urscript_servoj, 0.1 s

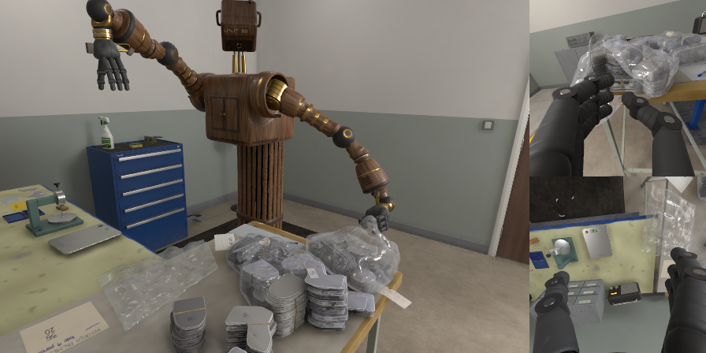R joints 113 -19 0 8 -113 -68, 684 3 563, -2 -1 -100, 2 100 -1, 126, tips 0 -75 145, 23 74 147, 0 74 147, -23 74 147. L joints -50 49 40 39 83 111, 134 755 76, 99 10 -5, 9 -97 -24, 10, tips 0 14 145, 23 -13 147, 0 -13 147, -23 -13 147. Torso joints 924. Camera 1193 1117 547, -74 -61 -26, -64 77 1
servoj([1.9773, -0.3260, -0.0016, 0.1472, -1.9695, -1.1925]) # right
rq_move(0) # right
set_thumb([0.000, -0.075, 0.145]) # right
set_index([0.023, 0.074, 0.147]) # right
set_middle([0.000, 0.074, 0.147]) # right
set_ring([-0.023, 0.074, 0.147]) # right
servoj([-0.8705, 0.8583, 0.7003, 0.6750, 1.4415, 1.9312]) # left
rq_move(236) # left
set_thumb([0.000, 0.014, 0.145]) # left
set_index([0.023, -0.013, 0.147]) # left
set_middle([0.000, -0.013, 0.147]) # left
set_ring([-0.023, -0.013, 0.147]) # left
set_torso([0.924])

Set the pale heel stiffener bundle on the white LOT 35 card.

servoj([1.9775, -0.3260, -0.0130, 0.1471, -1.9694, -1.1925]) # right
servoj([-0.8384, 0.8834, 0.6468, 0.6472, 1.4203, 2.0124]) # left
set_thumb([0.000, 0.015, 0.145]) # left
set_middle([0.000, -0.012, 0.146]) # left
